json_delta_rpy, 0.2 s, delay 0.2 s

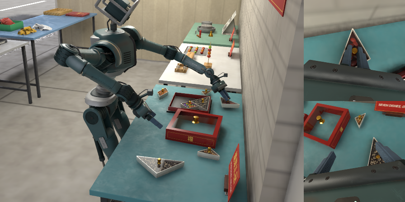R 389 -439 207, 63 33 -70, 47 -88 1, 110. L 719 270 64, 66 -34 -67, -45 -89 0, 15. Base. Camera 658 -1761 903, -20 89 -41, 97 23 3

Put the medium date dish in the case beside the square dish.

{"left": {"position": {"x": -38.8, "y": -17.4, "z": 19.5}, "rotation": {"roll": -0.2, "pitch": -0.1, "yaw": -1.4}, "grip": 0.00}}
